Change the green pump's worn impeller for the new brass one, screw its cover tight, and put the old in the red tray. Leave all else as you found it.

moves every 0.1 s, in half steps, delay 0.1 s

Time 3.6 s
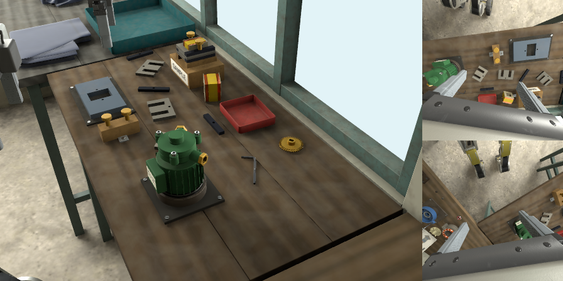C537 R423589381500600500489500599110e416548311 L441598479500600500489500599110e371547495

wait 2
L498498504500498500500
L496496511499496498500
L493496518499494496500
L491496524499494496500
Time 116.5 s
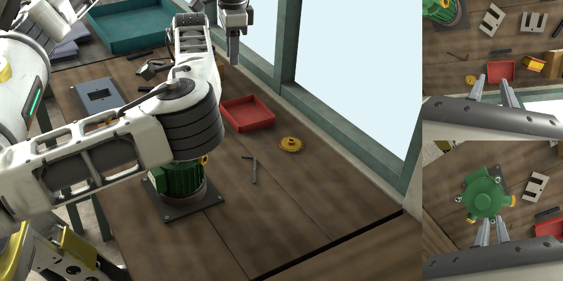C537 R490632431500600500485500599015e490574359 L510618483500600500488500599034e443565508

R498500501500618500500
R500500500500618500500
R500500500500620500500
R500500500500620500500
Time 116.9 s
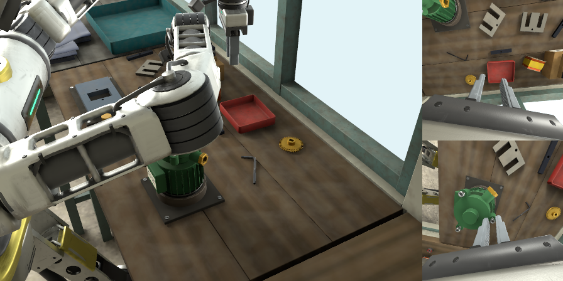C537 R490632431500600500567500574015e489571359 L510618483500600500488500599034e443565508

R500498500500618500500
R500500500502618499500
R500500500500620500500e492476503
R500500500500620500500
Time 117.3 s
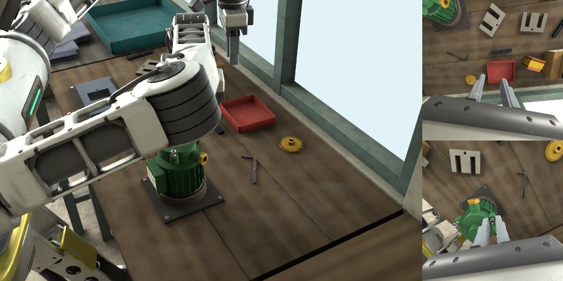C537 R490632431500600500600500494015e489568359 L510618483500600500488500599034e443565508

R500500500500618500500
R500500500500618500500
R500500500500618500500
R500500500500620500500
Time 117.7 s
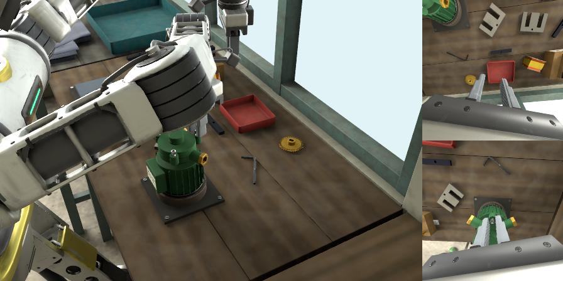C537 R490632431500600500558500419015e487563360 L510618483500600500488500599034e443565508

R500500500500620500500
R500500500500602500485
R500500500500520500500
R500498500500432500500
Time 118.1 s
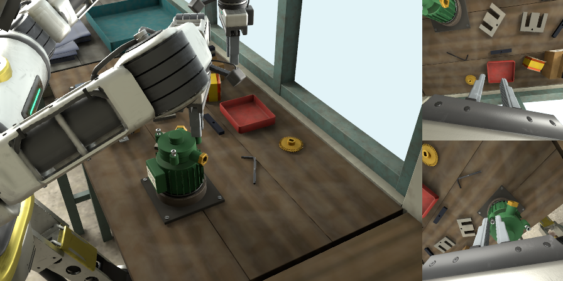C537 R490632431500600500478500402009e485559361 L510618483500600500488500599034e443565508

R500498500500388500500
R500498500500380500500
R499498498500382500500e508516497
R499498498500382500500
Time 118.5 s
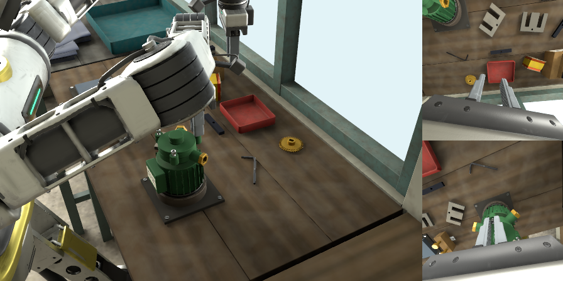C537 R490632431500600500543500410009e487563360 L510618483500600500488500599034e443565508

R499498498500380500500
R499498498500380500500
R500498497500382500500
R500498497500382500500
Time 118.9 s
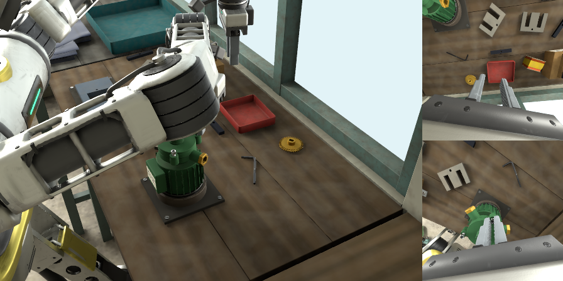C537 R490632431500600500597500477009e488567359 L510618483500600500488500599034e443565508

R500498497499382498500
R502498499499382498500
R502498499500380500500
R502498499500380500500
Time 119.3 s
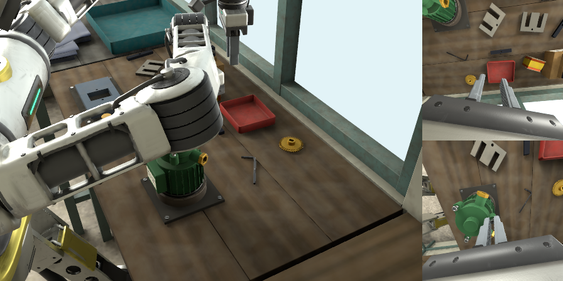C537 R489632431500600500580500561009e489571359 L510618483500600500488500599034e443565508

R503498498500382500500
R502498499499382498500
R503498500499382498500
R503498500500380500500
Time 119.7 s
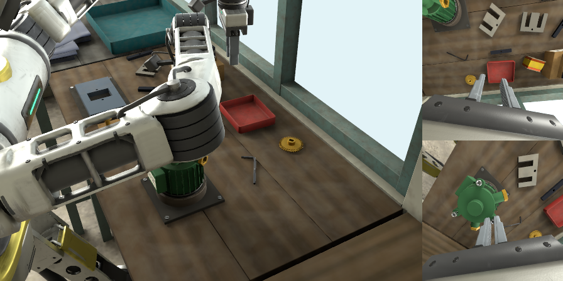C537 R489632431500600500503500600009e490574359 L510618483500600500488500599034e443565508

R503498500500380500500
R503498500502382499500e500500497
R503498500502382499500
R503498500502390499500
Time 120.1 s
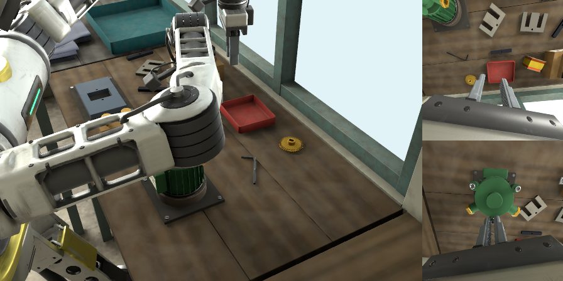C537 R489631431500600500424500565008e490576359 L510618483500600500488500599034e443565508

R501498502500430500500
R501498502500474500500
hold
hold
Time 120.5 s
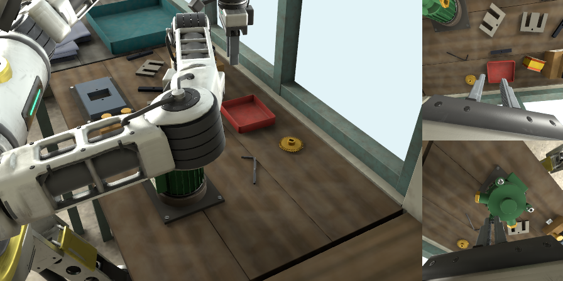C537 R490631431499600500402500518008e491577359 L510618483500600500488500599034e443565508

R501498502502550499510
R501498502502600499507
R500500500500620500500
R500500500500620500500
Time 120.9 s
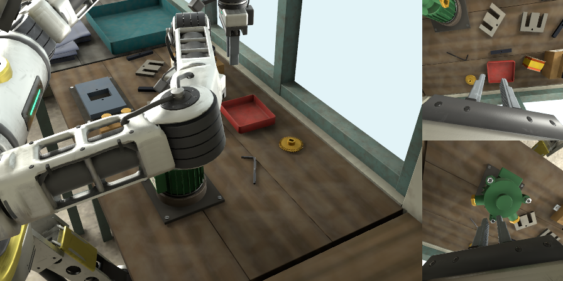C537 R490631431500600500414500551017e491576358 L510618483500600500488500599034e443565508

R498500501500618500500
R498500501500618500500
R500500500500618500500
R500500500500620500500
